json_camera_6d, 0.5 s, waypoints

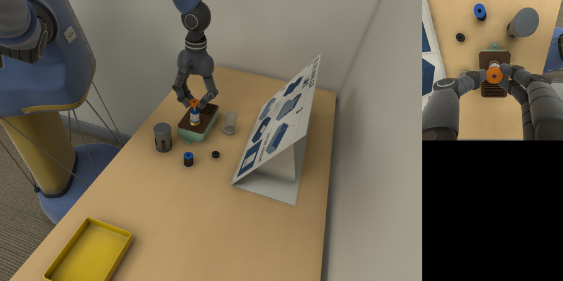R -50 -126 912, -4 73 68, -91 -31 27, 21, tips 0 -22 176, 15 22 178, -15 21 177. Base. Camera 686, 5 -72 -69
{"arm": {"position": [-0.050, -0.126, 0.912], "rotation": [-0.403, 0.614, -0.679, -0.914, -0.306, 0.266], "gripper": 0.021, "thumb": [0.000, -0.022, 0.176], "index": [0.015, 0.022, 0.178], "middle": [-0.015, 0.021, 0.177]}, "base": [0.000, 0.000, 0.000]}

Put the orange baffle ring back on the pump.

{"arm": {"position": [-0.050, -0.127, 0.923], "rotation": [-0.404, 0.621, -0.671, -0.914, -0.309, 0.264], "gripper": 0.006, "thumb": [0.000, -0.012, 0.172], "index": [0.015, 0.014, 0.175], "middle": [-0.015, 0.013, 0.175]}, "base": [0.000, 0.000, 0.001]}
